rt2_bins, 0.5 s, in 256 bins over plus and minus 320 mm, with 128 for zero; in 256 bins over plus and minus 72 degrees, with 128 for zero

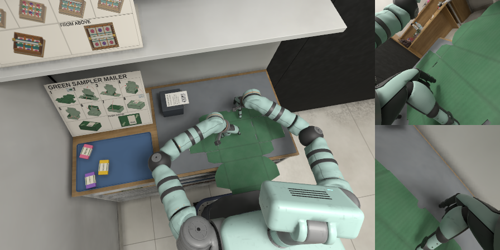R 607 -110 32, -26 0 -97, 97 -1 -26, 61, tips 13 -11 103, 13 89 104, 5 37 62. L 471 -34 37, 0 0 -100, 1 100 0, 61, tips 13 11 103, 13 -89 104, 5 -37 62. Base. Camera 154 245 1060, 37 -7 -93, -18 -98 0

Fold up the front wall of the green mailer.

0 129 128 128 128 128 128 63 128 128 128 128 128 128 128 128 128 129 128 128 128 128 128 62 128 128 128 128 128 128 128 128 128 128 128 128
